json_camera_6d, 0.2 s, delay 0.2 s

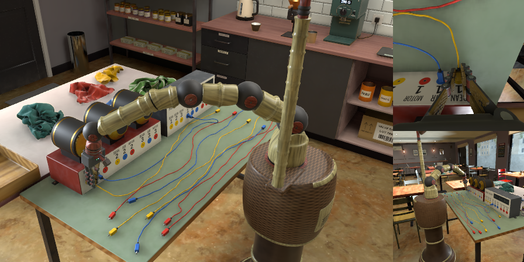R -454 222 1694, -16 79 60, -55 43 -71, 13. Base. Camera 1135, 1 -86 -51
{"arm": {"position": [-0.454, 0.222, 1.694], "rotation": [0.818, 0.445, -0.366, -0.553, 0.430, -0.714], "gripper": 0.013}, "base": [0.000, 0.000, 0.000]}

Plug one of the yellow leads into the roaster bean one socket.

{"arm": {"position": [-0.468, 0.213, 1.699], "rotation": [0.811, 0.472, -0.346, -0.553, 0.423, -0.718], "gripper": 0.000}, "base": [0.000, 0.000, -0.001]}
